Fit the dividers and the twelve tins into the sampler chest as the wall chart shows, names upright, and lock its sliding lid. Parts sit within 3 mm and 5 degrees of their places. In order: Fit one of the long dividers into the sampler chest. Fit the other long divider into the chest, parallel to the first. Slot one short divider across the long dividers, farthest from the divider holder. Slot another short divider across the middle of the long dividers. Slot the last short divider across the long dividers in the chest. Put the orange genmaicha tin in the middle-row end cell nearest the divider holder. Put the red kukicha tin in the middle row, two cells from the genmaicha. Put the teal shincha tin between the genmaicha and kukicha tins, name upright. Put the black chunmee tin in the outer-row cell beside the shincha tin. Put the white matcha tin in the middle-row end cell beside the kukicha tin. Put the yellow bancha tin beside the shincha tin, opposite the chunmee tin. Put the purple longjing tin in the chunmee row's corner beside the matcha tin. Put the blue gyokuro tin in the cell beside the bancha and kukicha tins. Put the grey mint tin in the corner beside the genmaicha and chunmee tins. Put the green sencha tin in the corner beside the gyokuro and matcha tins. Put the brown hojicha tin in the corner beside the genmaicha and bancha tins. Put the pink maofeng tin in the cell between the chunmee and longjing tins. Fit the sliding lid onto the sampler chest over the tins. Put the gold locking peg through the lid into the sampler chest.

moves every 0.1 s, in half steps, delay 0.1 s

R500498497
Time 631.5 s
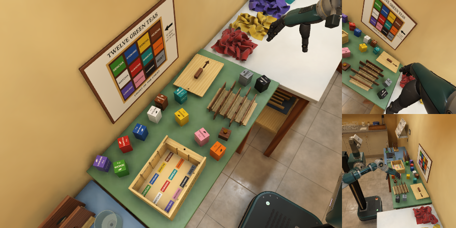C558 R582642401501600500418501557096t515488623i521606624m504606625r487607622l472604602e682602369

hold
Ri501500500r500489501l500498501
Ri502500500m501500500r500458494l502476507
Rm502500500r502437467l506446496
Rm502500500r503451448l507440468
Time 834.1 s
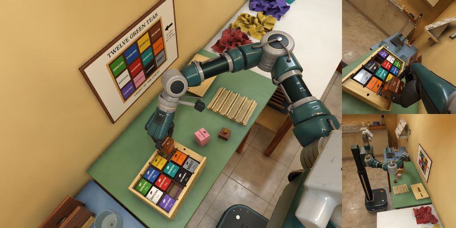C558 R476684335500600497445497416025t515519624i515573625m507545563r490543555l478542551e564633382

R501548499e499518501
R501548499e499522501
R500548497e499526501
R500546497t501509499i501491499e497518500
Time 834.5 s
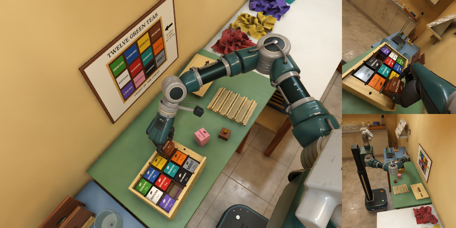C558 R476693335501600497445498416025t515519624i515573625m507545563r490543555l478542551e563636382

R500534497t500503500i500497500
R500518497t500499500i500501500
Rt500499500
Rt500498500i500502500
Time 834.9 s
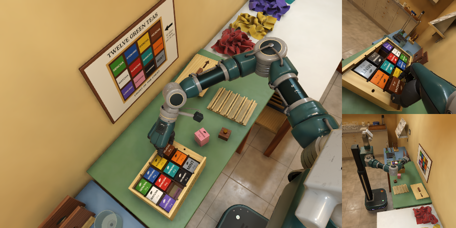C558 R476700335501600497445498416027t515518625i515574626m507545563r490543555l478542551e563638382

Rt500498500i500502500
Rt500494500i500506500m500499502r500499501l500499501
Rt500492500i500506500m500499505r500499502l500500503
Rm500500506r500498506l500499503
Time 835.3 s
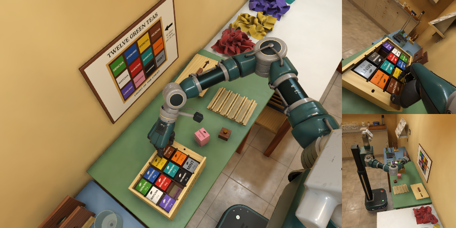C558 R476700335501600497445498416031t515515625i515577626m507545563r490543556l478541551e562638382

R503500497t500495500m500500506r500499504l501498506
R501502499m500500506r500499506
Rm500499505r500499505l500500503
Rt500500499r500499503l500500502
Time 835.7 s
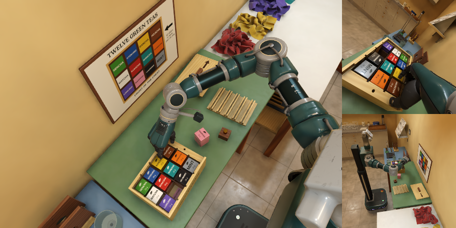C558 R476700335501600497445498416039t515509625i515581626m507544571r490541562l478539557e563638382

Rr500500502
hold
Rt499501500l501500501
R501494496
R501480496
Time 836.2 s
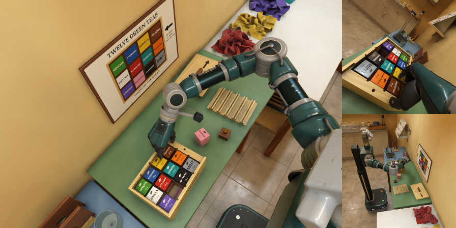C558 R476700335501600497445498416038t515509624i515581626m507543574r490540566l478539559e563638382

R506464500500502500500t500502501
R517452505501506501500
R539458516501512501500
R568476531501522501500
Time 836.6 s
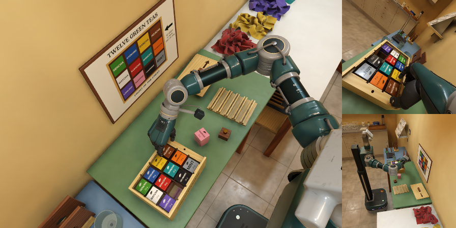C558 R477695335501600497444498417036t515511624i515581626m507543574r490541566l479539560e565636383

R595496547501530501500e625498507
R612506557501538501500e653504497
R611518556501538501500e648514484
R598538547500532500500e630520477
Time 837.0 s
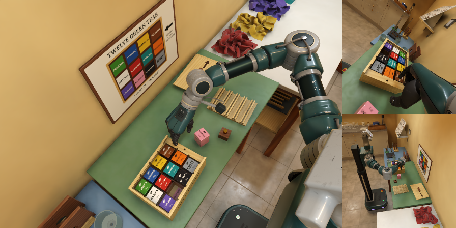C558 R494692344499600498429498430036t515512625i515581626m507543574r490541566l479539560e589635384

R568546531501522499500
R538538518501514499500
R516522506
hold
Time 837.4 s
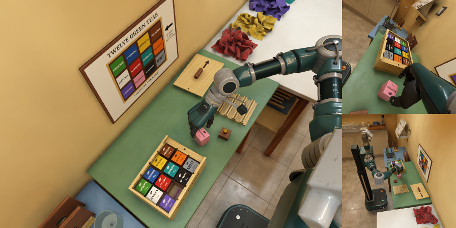C558 R509700352498600499418498443036t515512625i515581626m507543574r490541566l479539560e608638380

hold
hold
hold
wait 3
R501504496
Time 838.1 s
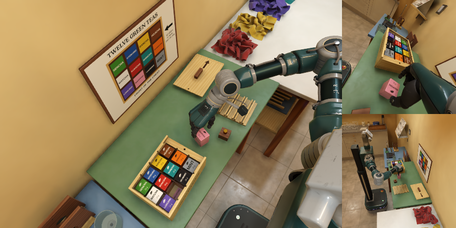C558 R510701352498600499417498444036t515512625i515581626m507543574r490541566l479539560e608639380

R501510496
R501522496
R501530496t500502500i500497500
R501526496t500504500i500495500
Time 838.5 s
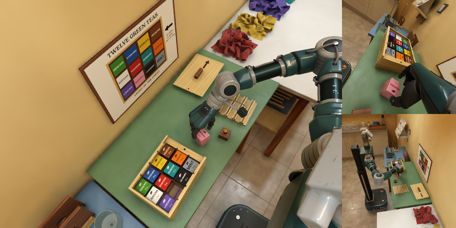C558 R510704352498600499417498444036t515512625i515581626m507543574r490541566l479539560e608639380

R500516497i500495500
Rt500504500i500495500
R500502497t500504500i500494500
Rt500504500i500494500
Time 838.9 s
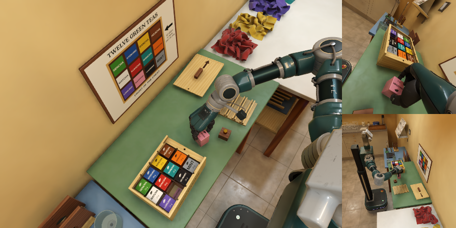C558 R510707352498600499417498444028t515516625i515575626m507543574r490541566l479539560e608640380

Rt500501500i500499500
Rt501504499i501495499l500500499
Rt500509498i501491498m500500497r500500497l500500498
Rt501512498i502488497l501500497
Ri501489498m500500497r500500497
Rt501512498i501488498m500500497r500500497l501501497
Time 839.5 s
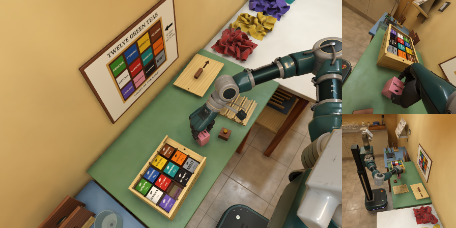C558 R510707352498600499417498444025t515518624i515572625m507543571r490540563l479539557e608640380

R501492496m500500497
R500482494500498500500m500500497r500500497l500500498
R495456485501488501500m500500497r500501497l500500498
R487422470501472501500
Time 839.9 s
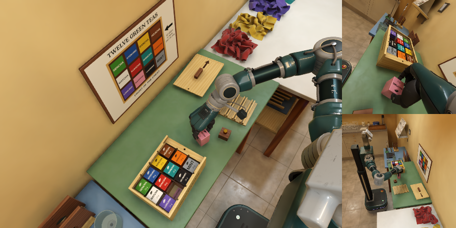C558 R510705351498600499418498443025t515518624i515572625m507543568r490540560l479540554e608640380

R476398449500450500500m500500497r500501497l500501498
R466394430501428499500e408460519
R457416413501410499500
R452450404501402499500m500501498r500501499l500501499
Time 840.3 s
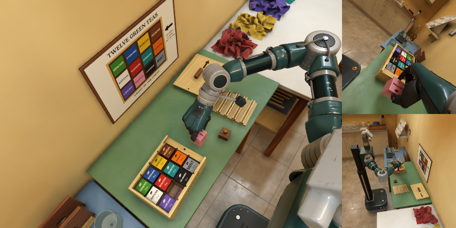C558 R505686341498600499445499416025t515518624i515572625m507543564r490541557l478541552e598635382

R453480399499398499500
R453494399500398500500e327496480
R455498401500398500500e328492462
R453498399500398500500e327498442
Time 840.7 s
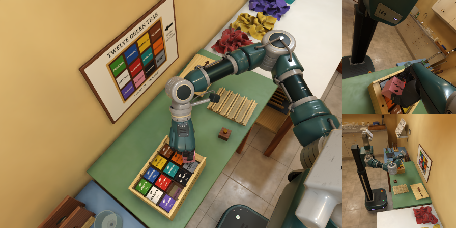C558 R495682322500600499513499401025t515518624i515572625m507544563r490542556l478542551e565632382

R455498403499402499500e341502428
R458500412500410500500e356506418
R468502428500426500500e391504424
R479502449499448501500e424506441
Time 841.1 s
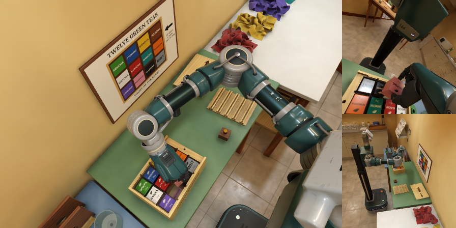C558 R486682304502600499571498430025t515518624i515572625m507544563r490542556l478542551e533631369

R488504471500470500500e461502465
R495508488500486500500
R500510494
hold
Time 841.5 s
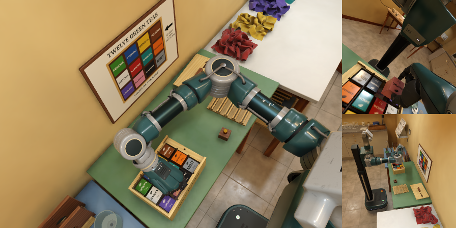C558 R484683299502600498584497446025t515518624i515572625m507544563r490542556l478542551e522632360

hold
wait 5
R500504497
R500512497500498497500
R501530496
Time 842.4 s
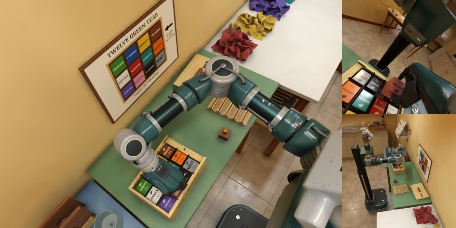C558 R484684299502600498584497445025t515518624i515572625m507544563r490542556l478542551e522632360

R501544496
R501552499
R501550499t500509499i501491498e497526500
R500538497t500503500i500497500e497516500
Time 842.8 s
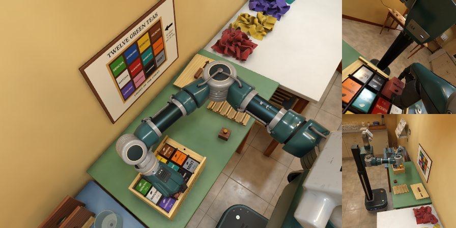C558 R484691299504600498584496446025t515518624i515572625m507544563r490542556l478542551e521637360

R500522497t500499500i500501500e497508500
Rt500499500i500501500
R501500499t500498500i500502500
Rt500498500i500502500
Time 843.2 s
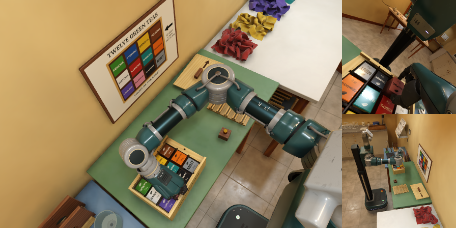C558 R484697299504600498584496446028t515516624i515574626m507544563r490542556l478542551e521640360

Rt500495500i500507500m500499502r500499502l500499501
Ri500507500m500499506l501498503
Rt500498500m500499508r500499506l501497504
Rr500499504l501499505
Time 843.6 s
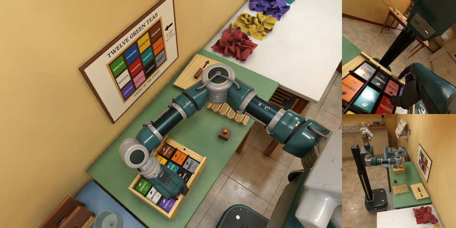C558 R484697299503600498584496446034t515512624i514580626m507543565r490541558l478541553e521640360

R500494497m499500505
R500486497r500500502l500500503
R500480497m500501503
R503478497r500500502l500500502
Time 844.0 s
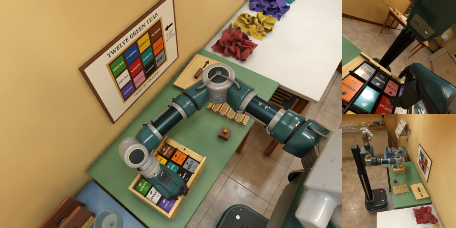C558 R484696299503600498584496446035t515512624i514582626m506543573r490540562l479539558e521639360

R501484499m500500501r500500502
R500492497r500500502
hold
hold
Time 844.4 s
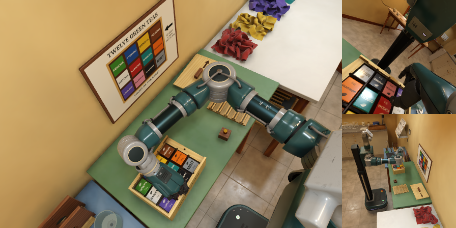C558 R484693299503600498584496446036t515512624i514582626m506543574r490540565l479539560e521638360

hold
Ri501501500
Rt500496501i502505501m500500507
Rt500488501i504513501m499506525
Rt500481500i505516500m499530544
Rt500481498i506515499m500552540
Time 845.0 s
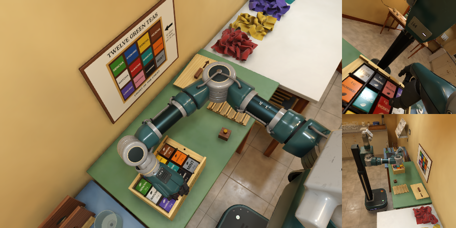C558 R484693299503600498584496446050t515503625i518592627m505546594r490540566l479539560e521638360

Ri505511498m501547522
Rm501531504
Rm501516500
hold
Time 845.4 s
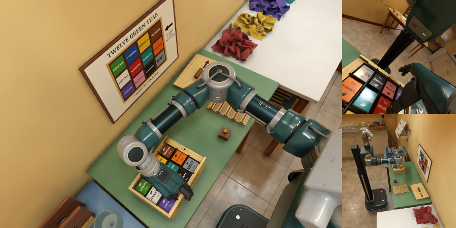C558 R484693299503600498584496446096t515488623i523605624m506600625r490540566l479539560e521638360

hold
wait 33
R503500503500504500500t500508501i500494501m500497500
R504500514500510500500t500514501i500488501m500491500
R509500541501526501500t500515501i500487501m500488500e540496536
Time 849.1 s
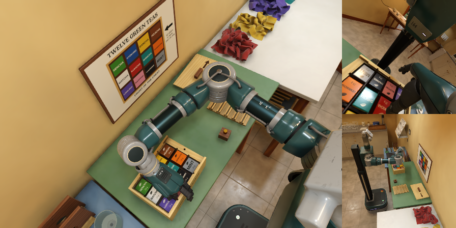C558 R484693299503600498584496446096t515490623i523603625m506605625r490540566l479539560e521638360

R515498570503544500500t500513500i500489500m500488500e571496558
R523498604503566500500t500513500i500489500m500488500e606492576
R527498626503582500500t500514500i500490500m500488500e631494579
R529500641503590500500t500513500i500489500m500488500e647500572
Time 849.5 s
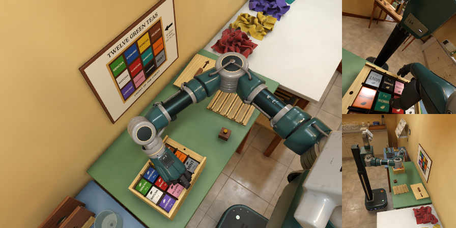C558 R486693312503600499565497424065t515509624i523587626m506590625r490540566l479539560e534637371

R532498644501592499500t500510500i500489500m500488500e651502557
R531500646503594500500t500508500i500488500m500488500e647498540
R530500644503594500500t501500500i500498500m500499500e636500525
R530498644503594500500t501506499i500496499m500497499r500500499l500500499e628502512
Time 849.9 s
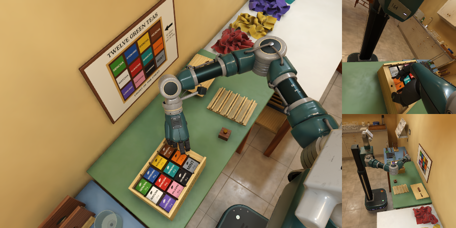C558 R493693341502600498506498400035t515523624i523572626m506574626r490540566l479539560e565636383

R530498644503594500500t500502500m500496500r500500501l501500500e615506503
R531498646503594500500t500502500m500497500r499500500e606502495
R532498644503594500500i500499500m500499500r500500501e587502492
R532498644503594500500t500501500i500501501m500499500e577504488
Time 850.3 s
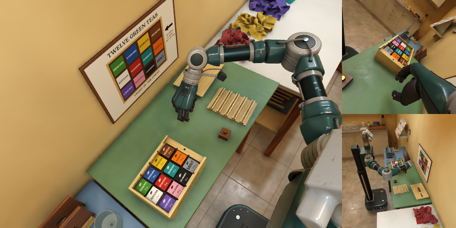C558 R499693371502600499444500417029t515526624i523569625m506570625r490540566l479539559e589637384

R531498643503592500500t500505499i500499500m500497499r500500499l500500499e562502488
R530498644503592500500t500501500i501500500m500499500r499500500l499500500e548500489
R530498644503594500500t500498500i500499500m500499500e535500491
R528498643503594500500r500500501e518498495
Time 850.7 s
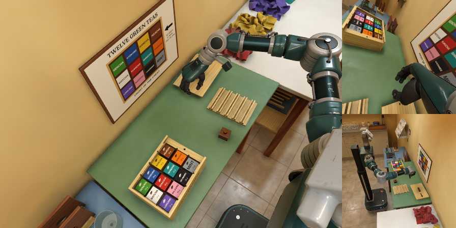C558 R505693401501600499405501469025t515528624i524568625m506568625r490540565l479539559e602637382

R529502639503592500500l501500500e504494498
R526516625503582500500
R520532604503568500500
R513554570503548500500
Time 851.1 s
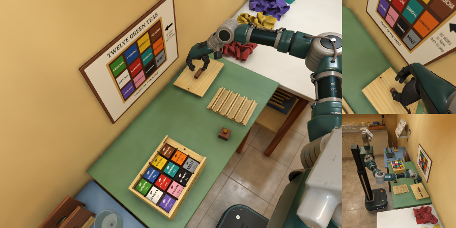C558 R511694429500600499405501531028t515525624i523568625m506568625r490540566l479539560e604636381

R505562539503528500500
R502552515503512500500
R499532501
R498512496
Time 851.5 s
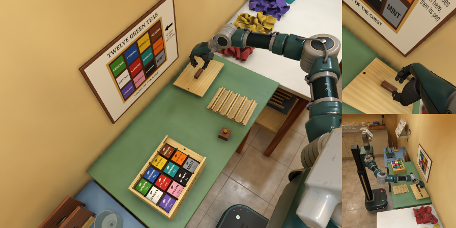C558 R513705440500600499415500553028t515525624i523568625m506568625r490540566l479539560e600639382

hold
hold
hold
hold
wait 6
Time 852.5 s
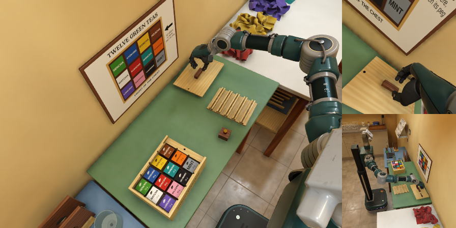C558 R513707440500600500415500553028t515525624i523568625m506568625r490540566l479539560e600639382

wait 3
R501502496
R501510496
R501524496
R501534496t500502500i500497500m500498500
R501532496t500504500i500495500m500496500
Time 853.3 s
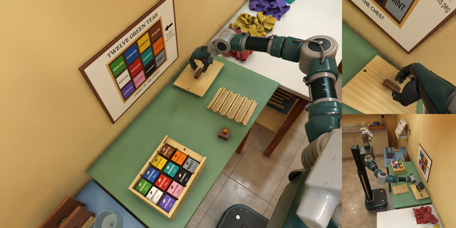C558 R513710440500600500415500553028t515525624i523568625m506568625r490540566l479539560e600640382

R501520496i500495500m500496500
Rt500503500i500495500m500495500
R500500497t500503500i500495500m500495500
Rt500503500i500499500m500495500
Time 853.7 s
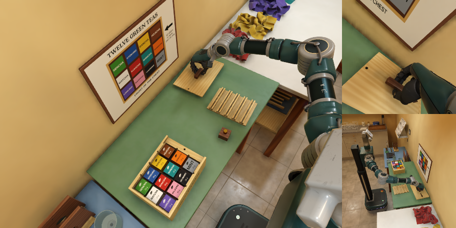C558 R513714440500600500415500553018t515529624i524562626m506563625r490540566l479539560e599641382

Rt500503500m500495500
Rt500504499i500496499m500498499r500500499
Rt501513496i499491498m500495497r500500497l500500498
Rt502520493i498488496m499491495
Rt502521492m499490495r500500497l501500497
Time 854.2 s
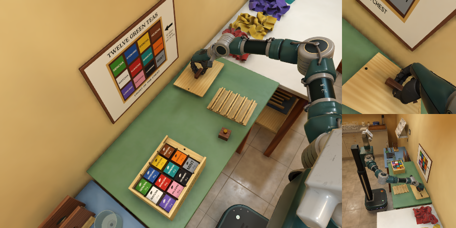C558 R513714440500600500415500553014t516531624i524560626m506560625r490540565l479539559e599641382

Rt502522492i498488495m499489495r500500497
Ri498488496r500500497l501501498
Rr500500497l500500498
R502492494500498500500r500500497l500500498
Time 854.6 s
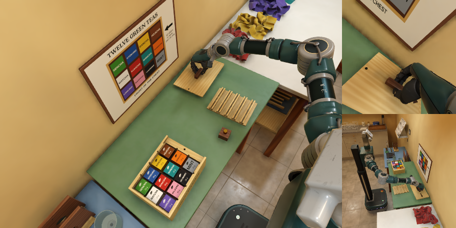C558 R513714440500600500415500553012t515532624i524559625m506560625r490540561l479540556e599641382

R502480491500494500500
R504454477500482500500m500490496r500501497l500501498
R506422457500462500500
R512412436503440500500
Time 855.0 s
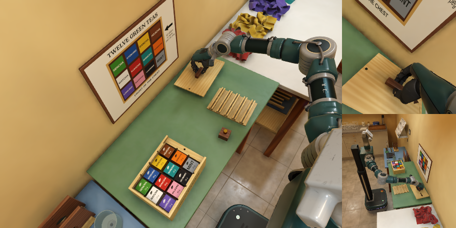C558 R513711438500600500412500548013t515532624i523559626m506559625r490540558l479540553e601641382

R516426415503420500500r499501499l500501499e531490490
R519454404501406499500e517494493
R514478400500398500500e499500501
R511494400499396499500r500502499l500500499e483502504
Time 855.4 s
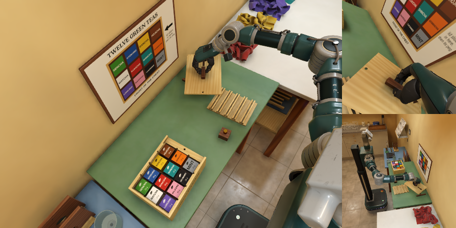C558 R516697424501600502400501500013t515532624i523559626m506560625r490541557l478541552e607639380

R508498400499396499500
R506498403500396497500
R504500405500396497500
R500500409500396497500e444496512
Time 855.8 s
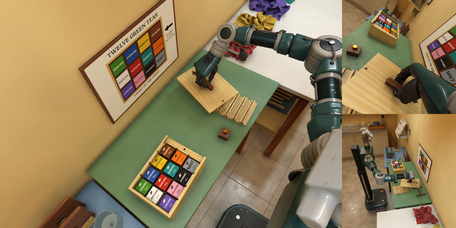C558 R518696405500600502424502435013t515532624i523559626m506560625r490543556l478541551e604639381

R496500411499396499500e434496514
R491498414500396497500e428494511
R488500417498396496500e423498509
R485498420498396496500e417496506
